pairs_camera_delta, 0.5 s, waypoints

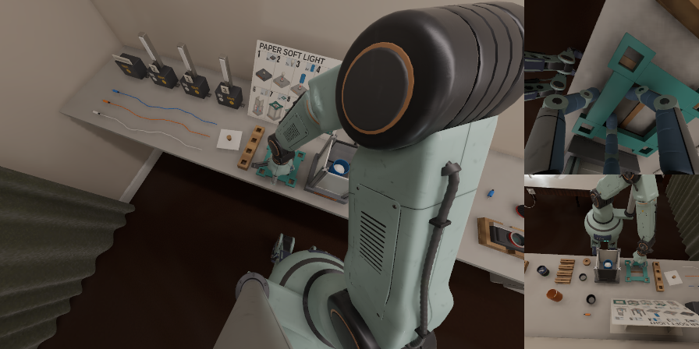R 64 -3 729, 0 36 93, 36 -87 33, 43, tips 0 -29 147, 26 15 147, -26 15 146. Base. Camera 702, 0 -36 -93

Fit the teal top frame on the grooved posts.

grip=-36 thumb thumb_x=+0 thumb_y=+15 thumb_z=-5 index index_x=-16 index_y=-11 index_z=-7 middle middle_x=+16 middle_y=-10 middle_z=-7 | base forward=+0 left=+0 turn_left=+0.0
